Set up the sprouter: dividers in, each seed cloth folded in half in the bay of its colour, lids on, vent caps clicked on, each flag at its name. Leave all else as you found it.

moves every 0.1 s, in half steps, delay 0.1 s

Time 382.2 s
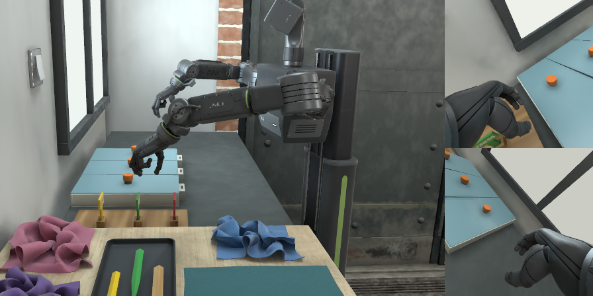C515 R446591718500600499407500464040t513513604i520565605m506566605r491534555l482533550e528553771 L455600556498597523600500508030t513482604i520439605m505439606r492466556l482467550e546540521

L567496408520498502500
L569498409522500501500
L567504415520500499500
L560508425519500501500
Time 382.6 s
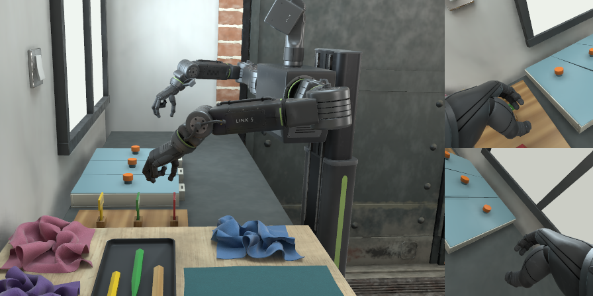C515 R446591718500600499407500464040t513513604i520565605m506566605r491534555l482533550e528553771 L466599541497594535600500509030t513482604i520439605m505439606r492466556l482467550e563547517

L546520445
L531532463507500500500
L517534483
L507530493503500500500
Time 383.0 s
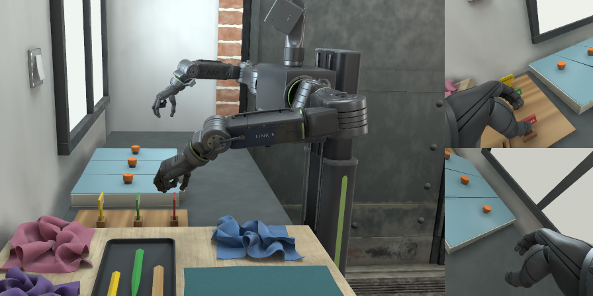C515 R446591717500600499407500464040t513513604i520565605m506566605r491534555l482533550e528553771 L474603532496591541600500509030t513482604i520439605m505439606r492466556l482467550e572551516

hold
hold
hold
hold
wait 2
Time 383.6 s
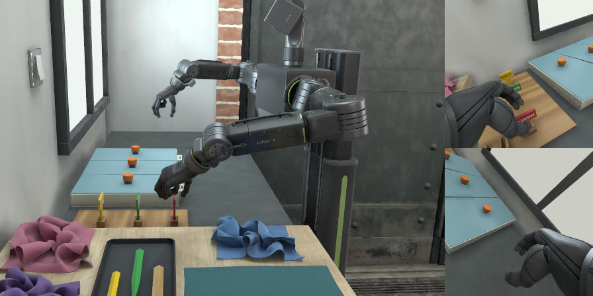C515 R446591717500600500407500464040t513513604i520565605m506566605r491534555l482533550e528553771 L474606531496591542600500509030t513482604i520439605m505439606r492466556l482467550e572552516

hold
L500500503
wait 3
L504504498t500498500i500502500m500504499
L504510498t500496500i500504500m500506499
L504514498i500504500
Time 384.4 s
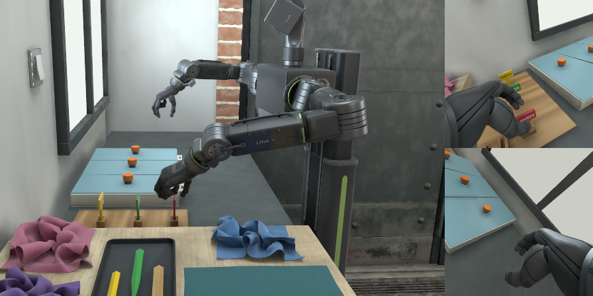C515 R446591717500600499407500464040t513513604i520565605m506566605r491534555l482533550e528553771 L474606532496591542600500509030t513482604i520440605m505440606r492466556l482467550e572552516

L503516500t500497500i500504500m500504500
L503516500t500497500i500504500
L503512500
Li500501500m500501500
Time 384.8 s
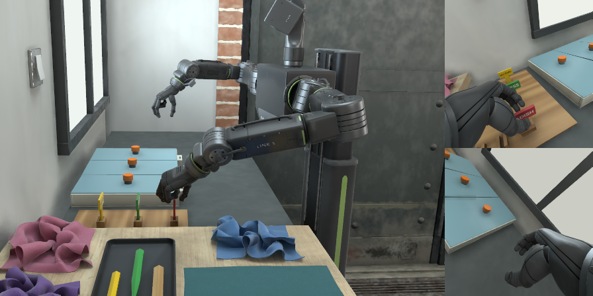C515 R446591717500600500407500464040t513513604i520565605m506566605r491534555l482533550e528553771 L474609531496591542600500509020t513478604i520445605m505446605r492466556l482467550e571553516

Lt501488497i499506499m500507498r500500498l501500499
L502500501t500500501i501500500m501500500r500500499l501500500
Lt501492498i500505499m500504499r500500499l500500499
Lt499504501i501497500m500496501r500500501l500500501
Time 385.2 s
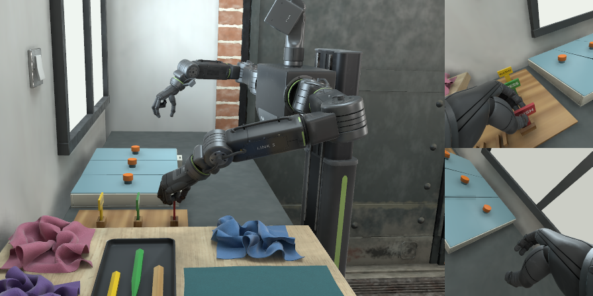C515 R446591717500600499407500464040t513513604i520565605m506566605r491534555l482533550e528553771 L474610531496591542600500509009t513471603i519449605m505450604r492466555l482467549e571553516

hold
Lt499500502i500502501m500503501
Lt500498501i500503501m500504501
Lt500496500i500504500m500505500
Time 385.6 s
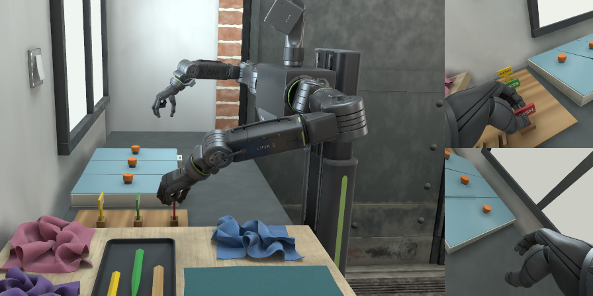C515 R446591717500600500407500464040t513513604i520565605m506566605r491534555l482533550e528553771 L474610531496591542600500509014t513473604i520447605m505448605r492466556l482467550e571553516

Lt500494500i500506500m500506500
Lm500506500
Lt500495500i500506500m500505500
Lt500495498i499503499m500503498
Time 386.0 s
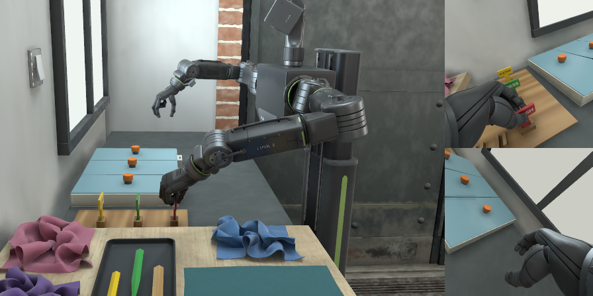C515 R446591717500600499407500464040t513513604i520565605m506566605r491534555l482533550e528553771 L474610531496591542600500509003t513469605i520453606m505454606r492466556l482467550e571553516

Lt501485494i498506497m499506496r500500498l500500498
Lt503478490i497508496m499509494
Lt503477489i498510495m499511494r500500497l501500498
Lm499512494l501500498
